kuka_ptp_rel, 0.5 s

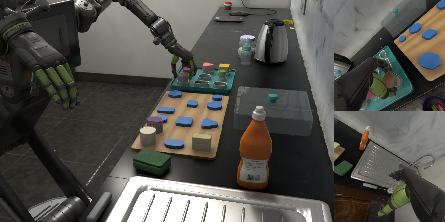R joints 76 67 -40 114 75 -98 37, 451 -329 291, 0 0 -100, 100 0 0, 96, tips 15 -12 123, 21 106 124, 4 106 125, -13 107 122, -28 104 102. L joints 54 110 -81 122 55 -32 50, 331 496 49, 0 1 -100, -97 -25 0, 50, tips 15 -14 124, 24 -79 125, 6 -79 125, -10 -39 64, -22 -39 57. Torso joints 389. Base. Camera 1033 -844 602, -46 78 -43, 87 50 -1

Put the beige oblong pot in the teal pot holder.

R: PTP_REL {A1 0.02, A2 -0.09, A3 -0.05, A4 -0.08, A5 -0.06, A6 -0.02, A7 -0.02}
L: PTP_REL {A1 0.32, A2 -0.63, A3 9.26, A4 3.44, A5 6.30, A6 -9.03, A7 -1.53}
L: SET_ring({ring_x 0.3, ring_y -1.0, ring_z 0.3})
L: SET_little({little_x 0.8, little_y 0.0, little_z 1.7})
